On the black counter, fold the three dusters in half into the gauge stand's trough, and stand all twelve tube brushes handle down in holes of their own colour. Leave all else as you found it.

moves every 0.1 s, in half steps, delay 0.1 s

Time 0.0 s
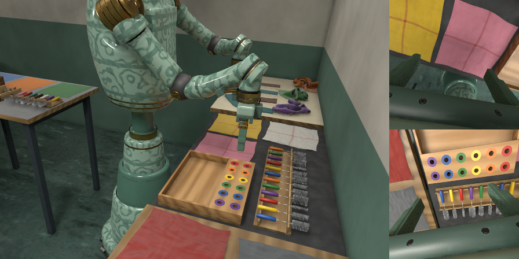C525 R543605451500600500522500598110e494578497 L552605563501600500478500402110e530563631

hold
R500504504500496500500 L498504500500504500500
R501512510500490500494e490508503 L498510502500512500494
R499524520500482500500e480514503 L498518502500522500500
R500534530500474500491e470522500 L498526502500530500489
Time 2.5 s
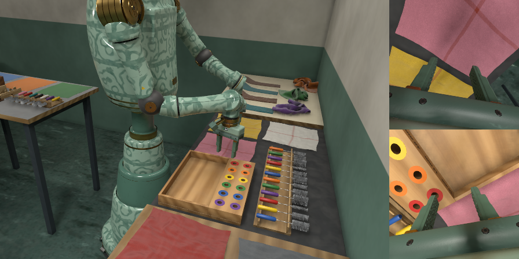C525 R539647503500600500419500559057e467593496 L551645564500600500400500500057e516579627

R487532565500470500500e500500504 L498538500498536500500
R488532567502472500500e504500502 L498538500500534498500
R489526559502476500500e506498504 L498532500500530498500
R490518545502482500500e506498502 L500522500500522500500
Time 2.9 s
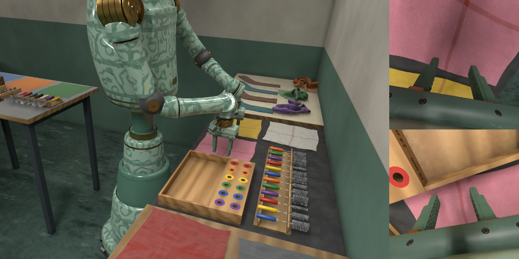C525 R537654517500600500408500540052e468593496 L551654564500600500403500526052e516580625

R495510526500490498500e504498500 L500514500500514500500
R498504508500496500497 L500506500500506500497
R500500502502500500497 L500500500500500500497
hold
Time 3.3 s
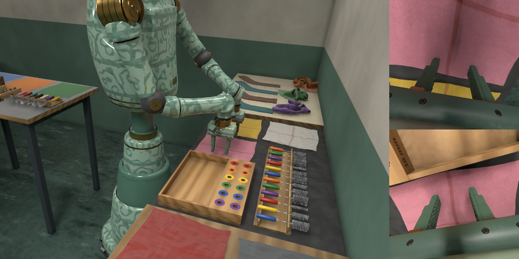C525 R536656522500600500406500534049e469592496 L551656564500600500406500534049e516580624

hold
hold
R500504498 L498504500
R500510498 L498510500
R498514500 L498514500
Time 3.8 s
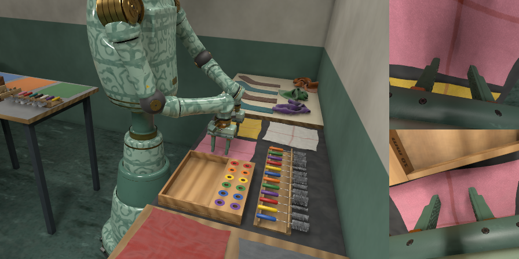C525 R536656522500600500406500534049e469592497 L551656564500600500406500534049e515580624

R498516502e504500496 L500516500
R500516500 L500516502
R500514498 L500514500
R500510500 L500512500
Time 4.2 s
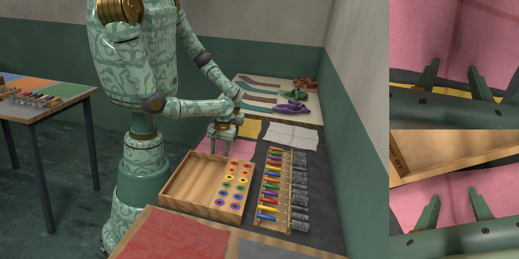C525 R536660522500600500406500534049e469592497 L551660564500600500406500534049e515581623

R498510500 L500510500
R500506500
R500504500 L500502500
hold
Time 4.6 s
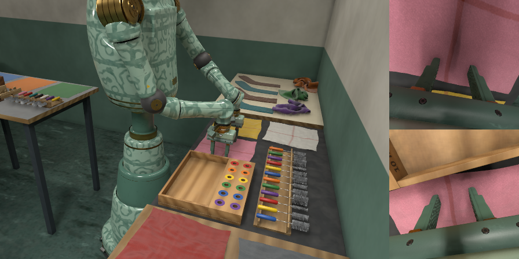C525 R536662522500600500406500534049e469592497 L551662564500600500406500534049e515581622

hold
hold
R498502500 L500502500
Re503500490 L500504500
R498504500 L498504500
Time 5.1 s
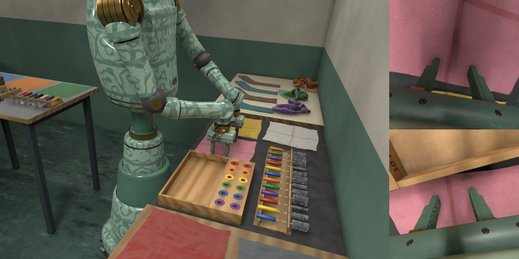C525 R536663522500600500406500534049e469592498 L551662564500600500406500534049e515581621

R500504498 L498506500
hold
hold
R502502500500500500494 L498504500500500502494
R502502500500500500490 L498504500500500502490
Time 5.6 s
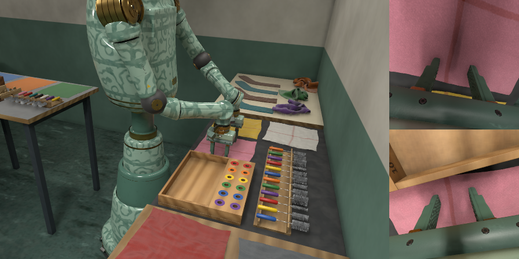C525 R536663522500600500406500534049e470592496 L551663564501600500406500534049e514582622

hold
hold
R498502500500500500493 L498504500500500502493
hold
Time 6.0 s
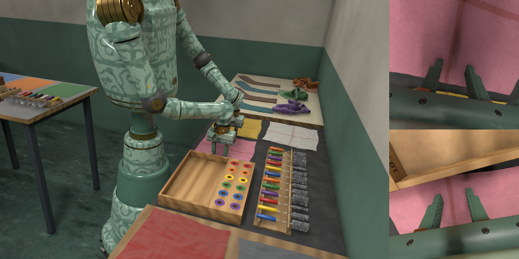C525 R536663522500600500406500534039e470592496 L551663564500600500406500534039e514582622

hold
hold
R500502502500498502494 L496504502500500500494
hold
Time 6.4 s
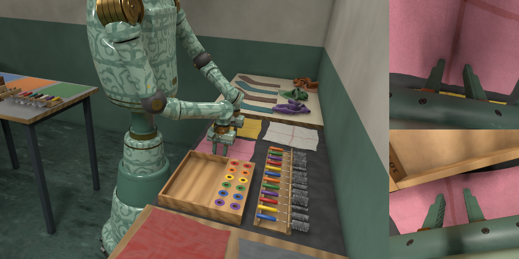C525 R536663522501600500406501534032e470592496 L551663564500600500406500534032e515582621

R498502502500500500500
hold
R498502500500500500495 L498504500500500502495
hold
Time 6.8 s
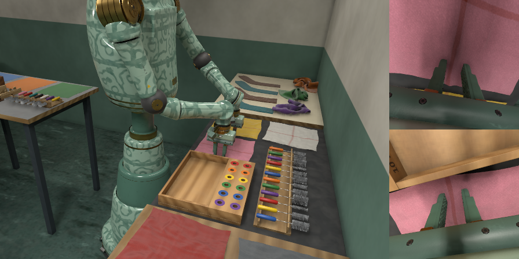C525 R536663522500600500406500534022e470592497 L551663564501600500406501534022e514582622

hold
hold
R500502500500500502494 L496504502502500500494
hold
R498502500500500500500 L496504502500500502500
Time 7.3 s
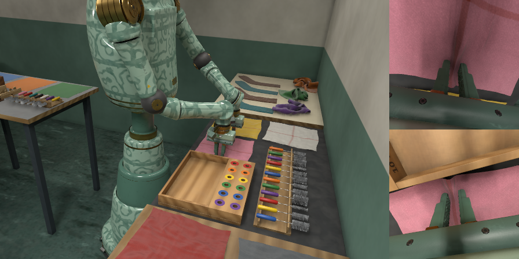C525 R536663522500600500406500534016e470592497 L551663564501600500406501534016e514582622

hold
R498502500500500500494 L498504500500500502494
hold
R500502500
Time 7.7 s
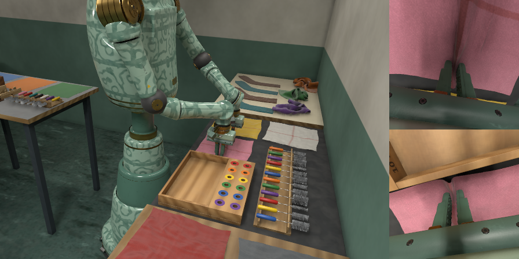C525 R536663522500600500406500534010e470592497 L551663564500600500406500534010e515582621

hold
R500502500500500500497 L496504502500500500497
hold
R498502500500500500503 L496504502500500502504
hold
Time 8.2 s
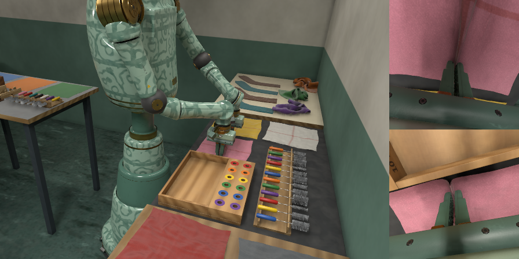C525 R536663522500600500406500534005e470592497 L551663564501600500406501534003e514582622

R500502500500500500495 L498504502500500500495
hold
hold
hold
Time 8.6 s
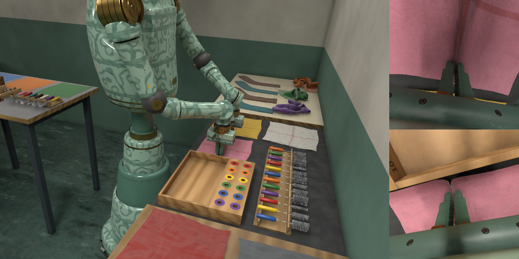C525 R536663522500600500406500534006e470592497 L551663564501600499406501534005e514582622

hold
hold
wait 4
R500498498 L498500502
R498494498 L498494502
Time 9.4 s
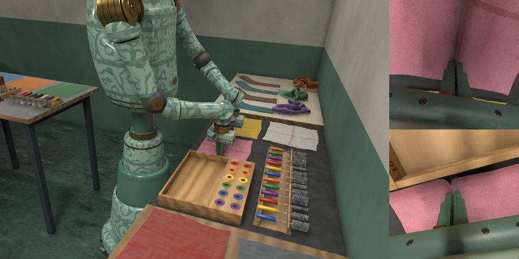C525 R536663522500600500406500534002e470592497 L551663564500600499406501534002e514582622

R498486500 L500486500
R498478500 L500480500
R500472500e496500506 L500474502
R500470500e496500506 L500472502
